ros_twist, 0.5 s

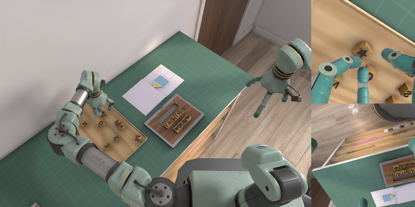R 423 -179 307, 0 0 -100, 0 100 0, 142, tips 0 -82 147, 71 41 147, -71 41 147. L 508 503 61, 0 0 -100, 30 -95 0, 26, tips 0 40 147, 10 -6 147, -10 -6 147. Base. Camera -81 235 1046, 54 0 -84, 1 -100 1

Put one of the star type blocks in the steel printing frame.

right_twist: {linear: {x: 0.000, y: 0.000, z: 0.000}, angular: {x: 0.00, y: 0.00, z: 0.00}}
right_gripper: {position: 0.142}
right_thumb: {thumb_x: 0.000, thumb_y: 0.000, thumb_z: 0.000}
right_index: {index_x: 0.000, index_y: 0.000, index_z: 0.000}
right_middle: {middle_x: 0.000, middle_y: 0.000, middle_z: 0.000}
left_twist: {linear: {x: 0.002, y: 0.015, z: -0.005}, angular: {x: 0.01, y: -0.01, z: 0.05}}
left_gripper: {position: 0.026}
left_thumb: {thumb_x: 0.000, thumb_y: 0.000, thumb_z: 0.000}
left_index: {index_x: 0.000, index_y: 0.000, index_z: 0.000}
left_middle: {middle_x: 0.000, middle_y: 0.000, middle_z: 0.000}
cmd_vel: {linear: {x: 0.000, y: 0.000}, angular: {z: 0.000}}
